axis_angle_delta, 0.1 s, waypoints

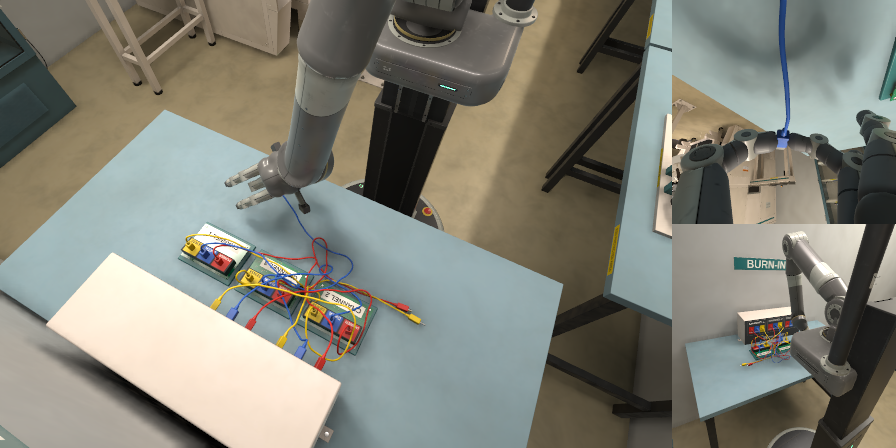R 344 -237 84, -25 -52 -81, 84 -54 9, 11, tips 0 -20 157, 30 102 173, 0 14 160, -30 104 172. Base. Camera 778 135 839, -44 -20 -87, -43 90 1

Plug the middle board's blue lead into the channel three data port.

position: 2.3 -0.5 4.4; rotation: 0.64 -0.18 0.75 13.8; gripper: 0.0; thumb: 0.0 1.2 -0.6; index: 0.0 -0.6 0.2; middle: 0.0 -1.7 -1.0; ring: 0.0 -0.5 0.3
base: 0.0 0.0 0.0
